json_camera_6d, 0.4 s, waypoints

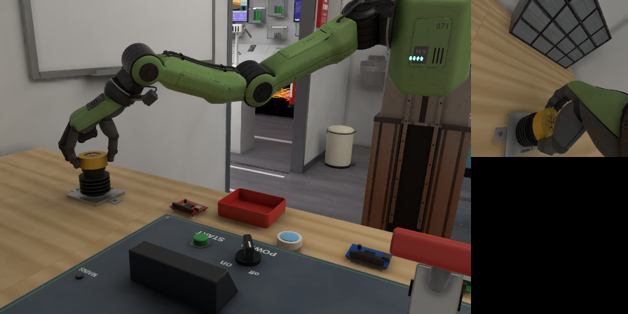R -297 3 808, -13 85 50, -91 10 -40, 51, tips 13 14 124, 24 79 125, 6 81 126, -10 42 56. Camera 1185, 2 -95 -30
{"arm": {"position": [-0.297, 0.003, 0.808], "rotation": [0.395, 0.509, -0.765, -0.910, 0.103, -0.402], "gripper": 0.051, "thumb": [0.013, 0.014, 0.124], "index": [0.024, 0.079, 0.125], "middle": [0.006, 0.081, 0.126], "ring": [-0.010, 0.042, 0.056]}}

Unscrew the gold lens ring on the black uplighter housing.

{"arm": {"position": [-0.297, 0.003, 0.809], "rotation": [0.521, 0.588, -0.618, -0.822, 0.153, -0.548], "gripper": 0.035, "thumb": [0.015, 0.042, 0.118], "index": [0.022, 0.067, 0.123], "middle": [0.006, 0.067, 0.122], "ring": [-0.010, 0.042, 0.057]}}
